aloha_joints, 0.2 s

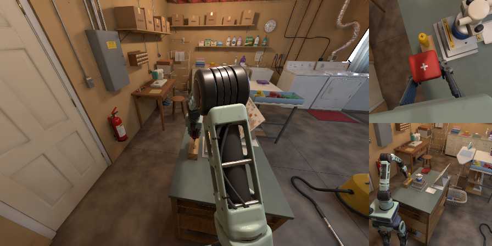R joints -9 31 -10 96 -5 33 23, 639 -19 211, 34 -12 -93, -31 -95 1, 41. Torso joints 446. Base. Camera 8 125 741, 82 -10 -56, -12 -99 0
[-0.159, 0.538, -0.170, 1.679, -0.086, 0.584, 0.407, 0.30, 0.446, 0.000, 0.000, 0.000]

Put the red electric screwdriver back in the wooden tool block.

[-0.166, 0.536, -0.174, 1.692, -0.090, 0.566, 0.415, 0.23, 0.446, 0.000, 0.000, 0.000]
